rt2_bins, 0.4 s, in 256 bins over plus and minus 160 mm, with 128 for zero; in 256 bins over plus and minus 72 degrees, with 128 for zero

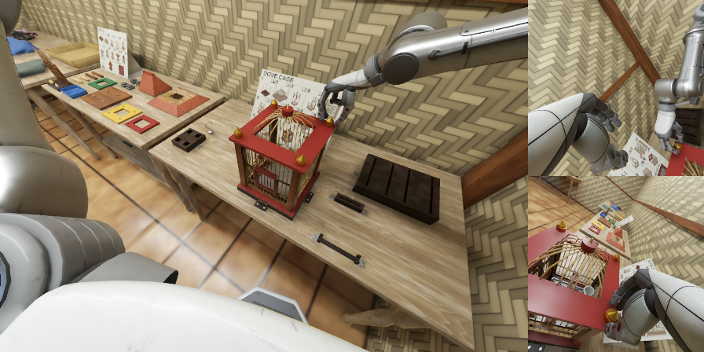R 644 -21 285, 1 0 -100, 52 85 0, 30, tips 15 27 134, 26 74 136, 6 74 136, -11 43 71. L 634 150 581, 22 -26 -94, -60 72 -34, 42, tips 14 -22 134, 25 -80 135, 7 -80 135, -11 -80 131. Base. Camera 128 26 583, 61 20 -77, 31 -95 0

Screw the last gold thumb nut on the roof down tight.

0 129 127 127 128 128 197 181 128 128 128 128 128 128 128 128 128 128 128 128 128 127 128 128 128 128 152 128 128 128 128 128 128 128 128 128 128 128 128 128 128 128
